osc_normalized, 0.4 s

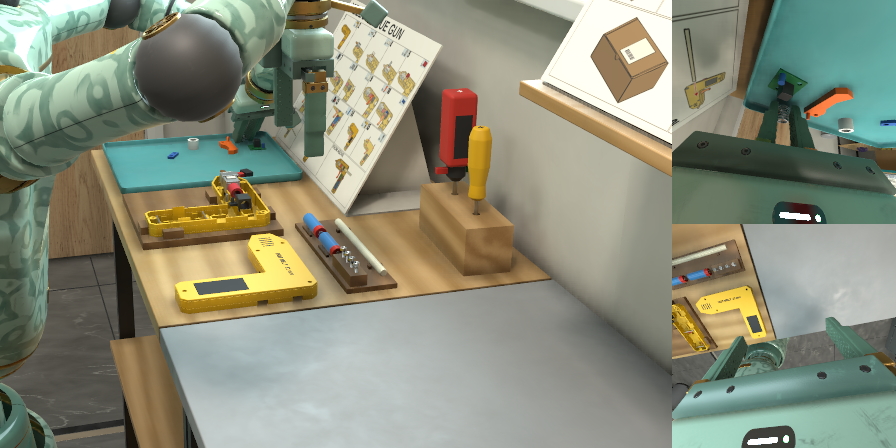R 441 -262 261, 0 1 -100, 0 -100 -1, 110. L 568 517 21, -14 56 -82, -97 -25 0, 17. Base. Camera 95 -1418 616, 30 88 -36, 95 -32 2

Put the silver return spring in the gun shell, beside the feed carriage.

[0.000, 0.000, 0.000, 0.000, 0.000, 0.000, -1.00, -0.003, -0.002, 0.083, -0.007, 0.002, 0.007, 0.75, 0.000, 0.000, 0.000]
